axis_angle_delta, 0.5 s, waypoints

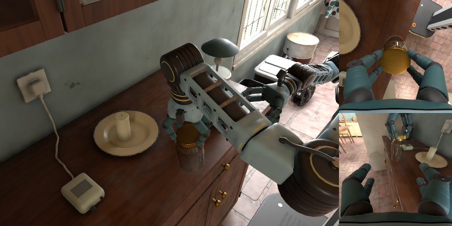R 305 207 144, 24 94 -24, 97 -24 4, 100, tips 18 -59 131, 19 58 131, -19 58 131, -19 -58 131. L 378 429 175, -2 -17 -99, -94 -32 7, 47, tips 19 30 130, 19 -33 131, -19 -34 131, -19 32 130. Camera 103 838 661, 49 -58 -65, -76 -65 1

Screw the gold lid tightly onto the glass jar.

right position: 0.0 -0.1 -0.1; gripper: 10.0; thumb: 0.0 0.0 0.0; index: 0.0 0.1 0.0; middle: 0.0 0.1 0.0; ring: 0.0 0.0 0.0
left position: 4.8 11.3 -2.0; rotation: 0.56 0.02 0.83 16.5; gripper: 3.3; thumb: -0.1 -4.0 -1.8; index: 0.2 5.9 -4.2; middle: 0.3 6.0 -4.0; ring: 0.2 -5.7 -4.1
